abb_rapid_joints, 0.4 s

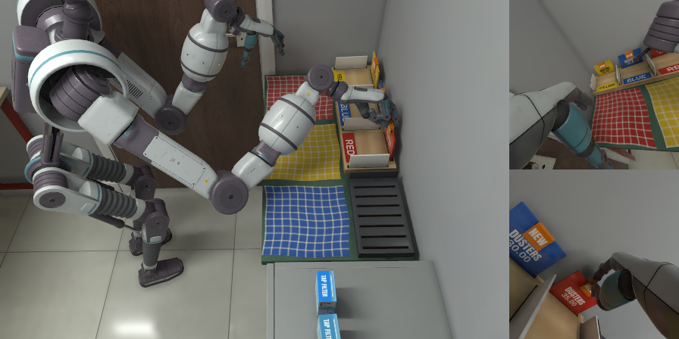R joints 62 28 -21 94 -22 -83 33, 872 -446 124, 18 -57 -80, 81 -38 45, 0, tips 27 72 142, 31 98 156, 7 50 80. L joints 55 -23 -16 122 -28 -115 1, 654 -28 202, 0 0 -100, -100 0 0, 119, tips 21 14 152, 30 -130 154, 6 -130 154. Torso joints 424. Base. Camera 192 -1179 1125, 20 59 -78, 91 -41 -8
T_ROB_R: MoveAbsJ [62.3,28.4,-20.5,94.5,-22.5,-83.0,33.0], vmax, fine, tool0;
T_ROB_R: g_MoveTo 0.0;
T_ROB_R: Set_thumb [27.2,72.4,142.1];
T_ROB_R: Set_index [31.3,98.5,156.4];
T_ROB_R: Set_middle [7.5,50.3,80.3];
T_ROB_L: MoveAbsJ [55.1,-23.1,-16.1,121.6,-27.6,-114.8,0.7], vmax, fine, tool0;
T_ROB_L: g_MoveTo 119.0;
T_ROB_L: Set_thumb [21.4,13.6,151.9];
T_ROB_L: Set_index [29.9,-129.6,153.6];
T_ROB_L: Set_middle [5.8,-130.2,154.5];
Set_torso [423.9];
Set_base [0.0,0.0,0.0];

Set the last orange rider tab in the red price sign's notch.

T_ROB_R: MoveAbsJ [62.0,28.5,-20.4,94.6,-22.5,-82.8,33.1], vmax, fine, tool0;
T_ROB_R: Set_thumb [27.3,74.7,140.9];
T_ROB_R: Set_index [30.9,95.1,156.0];
T_ROB_R: Set_middle [7.5,50.3,80.8];
